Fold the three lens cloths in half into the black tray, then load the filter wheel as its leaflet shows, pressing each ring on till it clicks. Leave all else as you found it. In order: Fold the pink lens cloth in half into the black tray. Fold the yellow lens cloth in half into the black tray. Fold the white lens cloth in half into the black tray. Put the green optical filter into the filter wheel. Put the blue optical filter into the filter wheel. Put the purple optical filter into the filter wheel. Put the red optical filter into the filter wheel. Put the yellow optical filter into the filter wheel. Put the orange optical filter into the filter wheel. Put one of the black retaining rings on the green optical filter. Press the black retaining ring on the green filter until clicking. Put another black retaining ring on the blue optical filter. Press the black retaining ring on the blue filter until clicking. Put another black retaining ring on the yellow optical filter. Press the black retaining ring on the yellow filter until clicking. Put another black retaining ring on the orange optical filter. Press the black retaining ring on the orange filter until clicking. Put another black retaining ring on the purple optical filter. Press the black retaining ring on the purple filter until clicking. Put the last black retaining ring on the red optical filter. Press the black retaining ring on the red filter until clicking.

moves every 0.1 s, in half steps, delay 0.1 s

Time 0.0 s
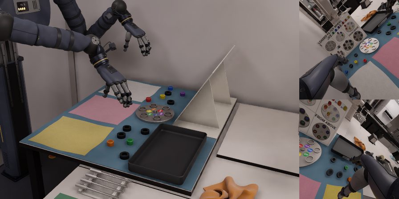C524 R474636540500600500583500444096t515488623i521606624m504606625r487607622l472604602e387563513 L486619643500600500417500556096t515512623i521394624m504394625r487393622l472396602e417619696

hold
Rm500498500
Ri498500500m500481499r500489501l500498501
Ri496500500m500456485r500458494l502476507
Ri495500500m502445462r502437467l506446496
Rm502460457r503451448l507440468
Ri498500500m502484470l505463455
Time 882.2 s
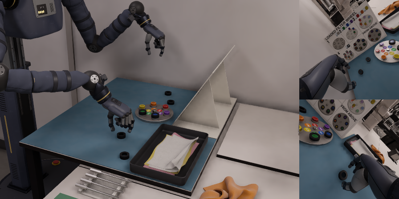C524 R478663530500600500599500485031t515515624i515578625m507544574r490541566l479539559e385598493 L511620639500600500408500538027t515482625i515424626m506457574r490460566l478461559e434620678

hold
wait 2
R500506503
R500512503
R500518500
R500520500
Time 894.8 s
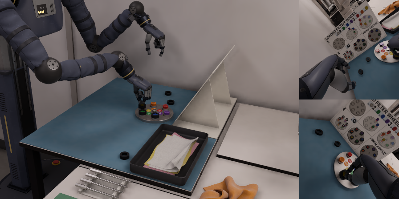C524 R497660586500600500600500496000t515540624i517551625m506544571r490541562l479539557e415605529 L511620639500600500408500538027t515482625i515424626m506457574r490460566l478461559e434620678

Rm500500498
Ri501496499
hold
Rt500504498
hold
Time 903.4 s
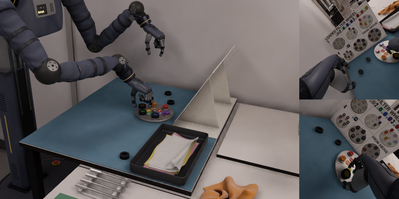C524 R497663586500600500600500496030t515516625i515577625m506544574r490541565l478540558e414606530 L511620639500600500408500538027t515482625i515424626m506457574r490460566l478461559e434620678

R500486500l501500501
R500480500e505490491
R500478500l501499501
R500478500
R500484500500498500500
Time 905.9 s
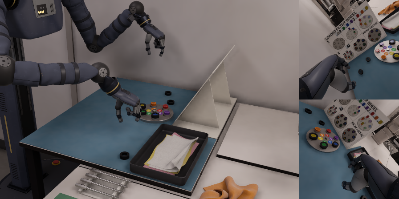C524 R485654530500600500598500517030t515516625i515577625m506544574r490541566l479539559e391589488 L511620639500600500408500538027t515482625i515424626m506457574r490460566l478461559e433620678

R490504427500490500500
R490506433500490500500
R493506435500492500500
R495506439500492500500
R495506448500492500500
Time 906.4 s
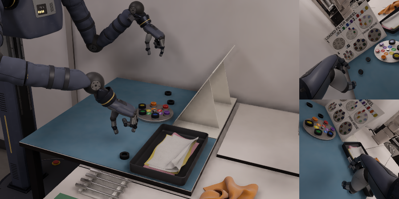C524 R483655512500600500597500526030t515516625i515577625m506544574r490541566l479539559e387583483 L510620639500600500408500538027t515482625i515424626m506457574r490460566l478461559e433620678

R496508454500492500500
R499506462500494500500
R501506466500494500500
R502506470500494500500
R503506476500496500500
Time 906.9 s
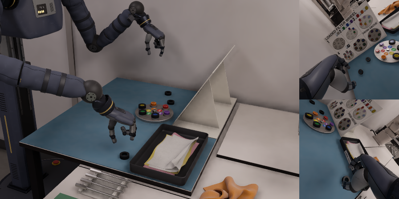C524 R482657502500600500595500532030t515516625i515577625m506544574r490541566l479539559e386581482 L510620639500600500408500538027t515482625i515424626m506457574r490460566l478461559e433620678

R503506481500496500500
R503510484
R502514486
R502516489
R504518490
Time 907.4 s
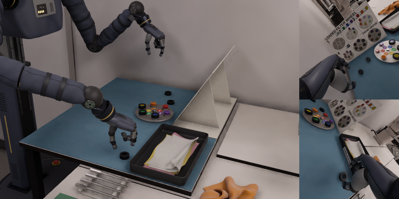C524 R483660498500600500594500533030t515516625i515577625m506544574r490541566l479539559e387583483 L510620639500600500408500538027t515482625i515424626m506457574r490460566l478461559e433620678

R504518490
R502514494
R501506498
R500502500
hold
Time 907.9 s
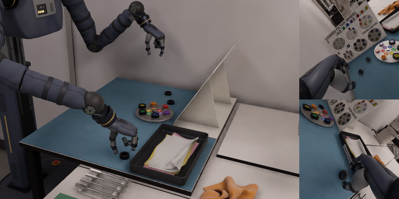C524 R484663496500600500594500533030t515516625i515577625m506544574r490541566l479539559e389584484 L510620639500600500408500538027t515482625i515424626m506457574r490460566l478461559e433620678

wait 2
R500504500
R501510498
R501518498
R500522500
R500518500
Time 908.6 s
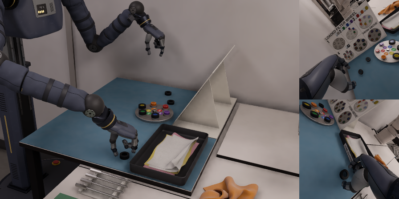C524 R484667496500600500594500533030t515516625i515577625m506544574r490541566l479539559e389586486 L511620639500600500408500538027t515482625i515424626m506457574r490460566l478461559e433620678

R501512498
R501508498
hold
hold
Rt500505500i500496500
Ri500495500
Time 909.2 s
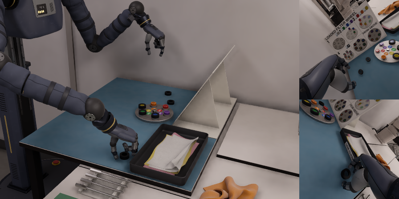C524 R484668496500600500594500533029t515516625i515576625m506544574r490541566l479539559e390587486 L510620639500600500408500538027t515482625i515424626m506457574r490460566l478461559e433620678

Rt500505500i500495500
Rt500505500i500495500
R500500500t500505500i500495500
Rt500505500i500495500
Rt500506500i500495500
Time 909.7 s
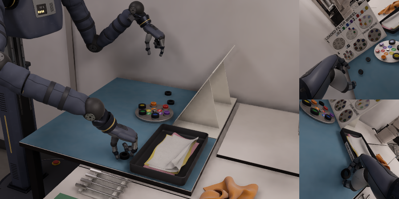C524 R484668496500600500594500533019t515522625i515569626m507544574r490541566l479539559e390587486 L510620639500600500408500538027t515482625i515424626m506457574r490460566l478461559e433620678

Rt500506500i500494500
Rt500504499i500497499
Rt501508498i501493498m500500498r500500499l500500499
Rt501512497i502490497m500500497r500500497l500500497
Rt501508498i501493498m500500497
Rt500505499i500496499m500500497r500500497l501501498
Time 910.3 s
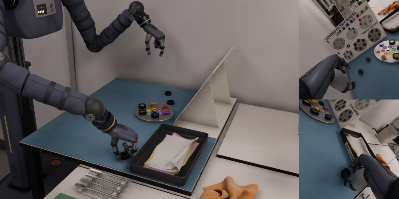C524 R484668496500600500594500533016t515524625i515567625m507544572r490541564l479539557e390587486 L510620639500600500408500538027t515482625i515424626m506457574r490460566l478461559e433620678

Rm500500497r500500497l501501498
Rm500500497l500501498
Rr500501498
hold
hold
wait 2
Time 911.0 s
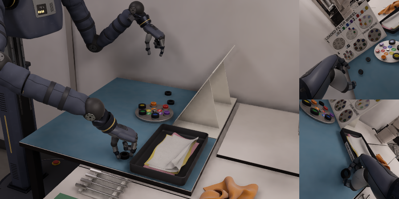C524 R484668496500600500594500533017t515524624i515567625m507544568r490541560l478541554e390587486 L510620639500600500408500538027t515482625i515424626m506457574r490460566l478461559e433620678

R500492500e501490493
R500482500
R500478500
R500480503
R502480504
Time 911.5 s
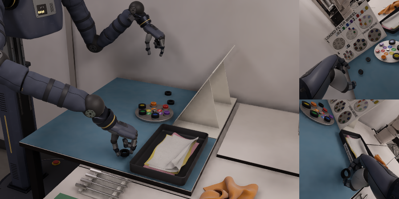C524 R484665496500600500594500533017t515524624i515567625m507544568r490541560l478541554e389585484 L510620639500600500408500538027t515482625i515424626m506457574r490460566l478461559e434620678

R502478504
R503478508500502500500
R504476514500504500500
R506476524500506500500
R506476529502506501500
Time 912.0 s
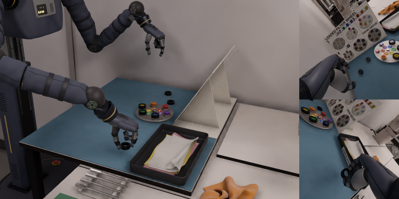C524 R485659499500600500595500531017t515524624i515567625m507544568r490541560l478541554e389582483 L510620639500600500408500538027t515482625i515424626m506457574r490460566l478461559e434620678

R509478535502506501500
R511482539500506500500
R511490545500506500500
R512498547500504500500
R512500550500504500500
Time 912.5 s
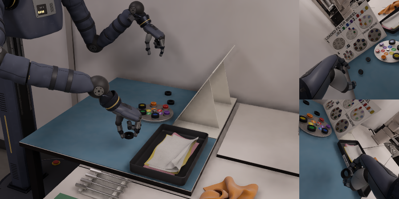C524 R488655510500600500597500526017t515524624i515567625m507544568r490541560l478541554e391582484 L510620639500600500408500538027t515482625i515424626m506457574r490460566l478461559e433620678

R513500552e521506513
R515498556500502500500
R515498559500504500500
R516500564500504500500
R517500566500504500500
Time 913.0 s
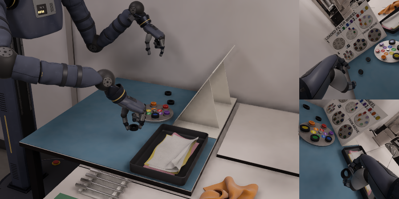C524 R492655525500600500597500523017t515524624i515567625m507544568r490541560l478541554e397586489 L510620639500600500408500538027t515482625i515424626m506457574r490460566l478461559e433620678

R519498570500504500500
R519500572498504499500
R519500572498504499500
R519500572500504500500
R519498572500504500500e537512540
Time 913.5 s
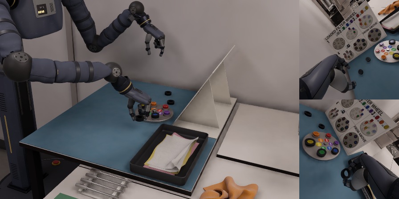C524 R497655544500600500598500519017t515524624i515567625m507544568r490541560l478541554e405591498 L510620639500600500408500538027t515482625i515424626m506457574r490460566l478461559e433620678

R519500572500504500500e538510541
R519498572500504500500
R517500571500504500500
R517500566500504500500
R517500563500504500500
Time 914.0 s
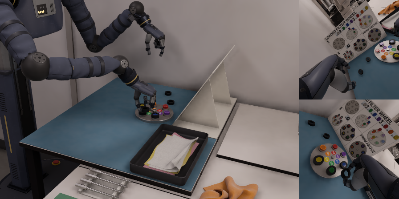C524 R502655563500600500599500515017t515524624i515567625m507544568r490541560l478541554e414595510 L511620639500600500408500538027t515482625i515424626m506457574r490460566l478461559e433620678

R517498560498504499500
R514500557
R512500553500504500500
R510500549
R511500545501502498500e519498536
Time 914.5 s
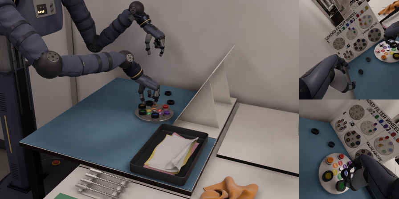C524 R505655578500600500599500512017t515524624i515567625m507544568r490541560l478541554e420597522 L511620639500600500408500538027t515482625i515424626m506457574r490460566l478461559e433620678

R511500539501502498500e519496533
R511498536500502500500
R508500534500502500500
R506500529
R506502527500502500500
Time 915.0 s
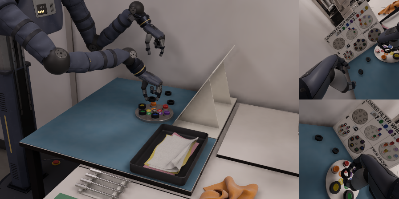C524 R508655588500600500599500510017t515524624i515567625m507544568r490541560l478541554e424596530 L511620639500600500408500538027t515482625i515424626m506457574r490460566l478461559e433620678

R506506524e513496522
R504512522e513492519
R504514517e511492515
R505514515e509492514
R504516511e509494511
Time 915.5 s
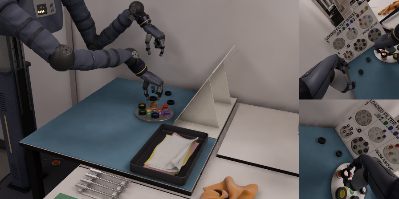C524 R509658593500600500600500510017t515524624i515567625m507544568r490541560l478541554e427595535 L511620639500600500408500538027t515482625i515424626m506457574r490460566l478461559e433620678

R502514507e508494509
R502508504e503496505
hold
hold
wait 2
R498502499
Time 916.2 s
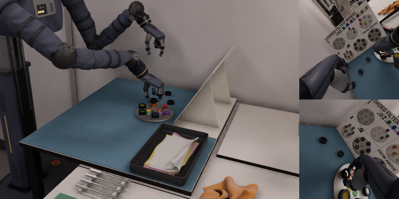C524 R510660594500600500600500510017t515524624i515567625m507544568r490541560l478541554e428594537 L511620639500600500408500538027t515482625i515424626m506457574r490460566l478461559e433620678

R498506499
R498508499
R500508500
R500508500
R500506500
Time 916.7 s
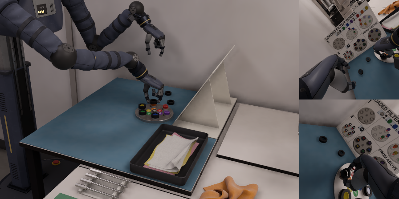C524 R510662594500600500600500510017t515524624i515567625m507544568r490541560l478541554e428594537 L511620639500600500408500538027t515482625i515424626m506457574r490460566l478461559e433620678

R500506500
R499506502
R497506500
R500504500
hold
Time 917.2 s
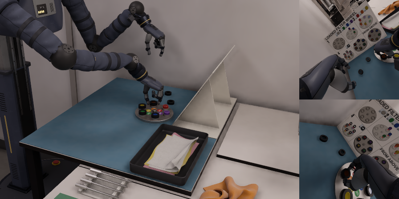C524 R510663594500600500600500510017t515524624i515567625m507544568r490541560l478541554e427595538 L511620639500600500408500538027t515482625i515424626m506457574r490460566l478461559e433620678

hold
Rt500503499i501496499
Rt500501500i500499500
Rt500499500i500501500
Rt500498500i500502500
Rt500497500i500504500
Rt500496500i500505500
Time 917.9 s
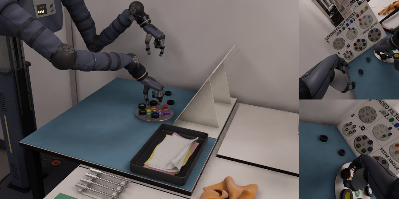C524 R510663594500600500600500510022t514521624i515571625m507544568r490541560l478541554e427595538 L511620639500600500408500538027t515482625i515424626m506457574r490460566l478461559e433620678

Ri500505500m500500502r500500502l500500502
Rt501498500m500500505r500500503
hold
Rm500500504r500500502l500500502
Rr500500502
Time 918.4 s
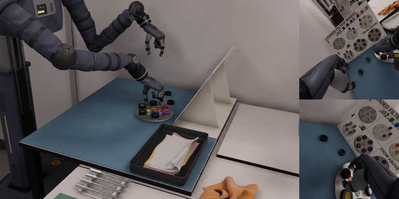C524 R510663594500600500600500510026t515519624i515575625m507544574r490541564l478541558e427595538 L511620639500600500408500538027t515482625i515424626m506457574r490460566l478461559e433620678

hold
Rr500500502l500500501
R500496500r500499501
R500492500r500499501l501499501
R498488499
R498484499l501499501
R498486499
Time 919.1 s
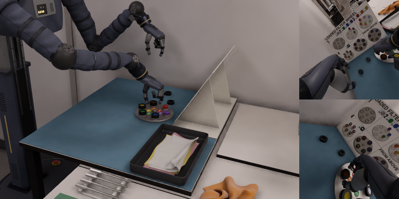C524 R510661594500600500600500510026t515519624i515575625m507544574r490540566l479540559e427594537 L511620639500600500408500538027t515482625i515424626m506457574r490460566l478461559e433620678

R500490500
hold
R500498500
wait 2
R499500502t500505500i500495500
R497500503
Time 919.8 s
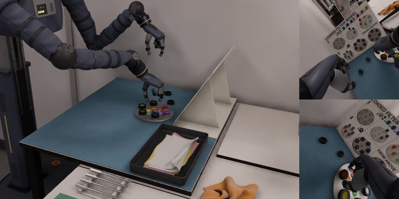C524 R510660594500600500600500510026t515519624i515575625m507544574r490540566l479539559e428594537 L511620639500600500408500538027t515482625i515424626m506457574r490460566l478461559e433620678

Rt500505500i500495500
Rt500504500i500495500
Rt500504500i500495500
Rt500504500i500495500
Rt500504500i500495500
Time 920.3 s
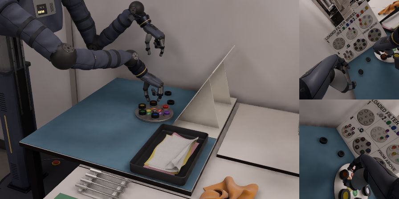C524 R509660594500600500600500510014t515526624i515566625m507544574r490540566l479539559e428594537 L511620639500600500408500538027t515482625i515424626m506457574r490460566l478461559e433620678

Rt500505500i501495500
Rt500505500i501495500
Rt500505500i501495500
Rt500505500i500495500
Rt499505500i500495500
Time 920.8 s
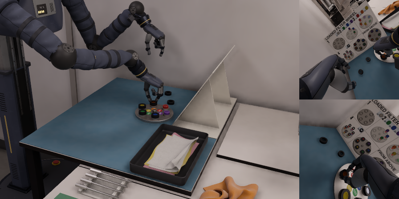C524 R509660594500600500600500510003t515533625i516559626m507544574r490540566l479539559e428594537 L511620639500600500408500538027t515482625i515424626m506457574r490460566l478461559e433620678

Rt499505500i500495500
Rt500505500i501495500
Rt500505500i500495500
R500504500t500502499i500497499
R500508500t500507498i501492498m500500499r500500499l500500499
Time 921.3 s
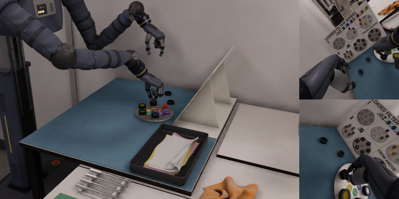C524 R509660594500600500600500510000t515540625i516552626m507544574r490540566l479539559e428594537 L511620639500600500408500538027t515482625i515424626m506457574r490460566l478461559e433620678

R500508500t501506498i501495498m500500497r500500497l500500497
R498512499t501511497i501492497
R498514499t502514496i502488496m500500497r500500497l501500498
R500518500m500500497r500500497l501501498
R501520498m500500497r500500497l501501498
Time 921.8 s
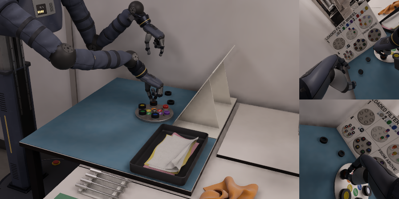C524 R509660594500600500600500510000t514541625i517550625m507544570r490540562l479539556e427594538 L510619639500600500408500538027t515482625i515424626m506457574r490460566l478461559e433620678

R500524497t501502500i500502501m500500497r500501498l500501498
R500528497m500500501r500501501l500500501
R498532496t501502499m500500504r500500503l500499503
Rt503511496i502492497m500500503r500500502l500499502
R506502500500500500500t503512496i502490496m500500498r499501498l500500499
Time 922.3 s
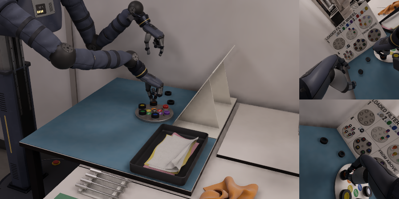C524 R509660595500600501599500510000t512540624i517551626m507544571r490540563l479540557e428595538 L510619639501600500408500538027t515482625i515424626m506457574r490460566l478461559e433620678

Rt503514495i502489495r500500497
Rt502512496m500500497r500500497l501501498
Ri501490496m500500497r500501497l501501498
Rm500500497r500501497l500501498
Rt503510495i501491496m500500497l500500498
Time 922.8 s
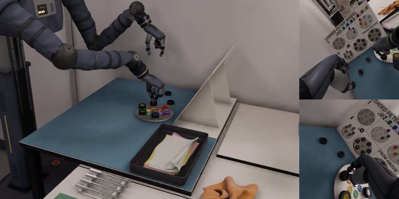C524 R510660595500600501599500510000t513543624i519551625m507544566r490541559l479541553e428595538 L510620639500600500408500538027t515482625i515424626m506457574r490460566l478461559e433620678

R500500500t502506497i500493497m500500499l500500499
R497496497499500502500t502492500i499506501m500500504r500499502l501499502
R494494498t501476501i498522502m500499507r500499504l500499504
Rt501472500i499527501m499499508r500499508l500499507
Rt500480500i497521500m499500506l500499505
